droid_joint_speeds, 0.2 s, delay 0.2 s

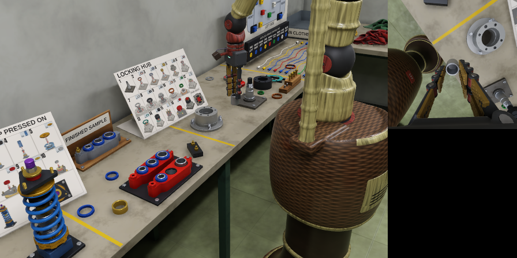R joints -5 -4 35 117 0 32 110, 419 37 192, 0 0 -100, 97 -26 0, 32. Torso joints 258. Base. Camera -576 1043 799, 69 -54 -48, -64 -77 -5

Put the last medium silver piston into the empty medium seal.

[-0.63, 0.02, -0.01, -0.03, -0.06, -0.01, 0.40, 0.83, 0.000, 0.000, 0.000, 0.00]
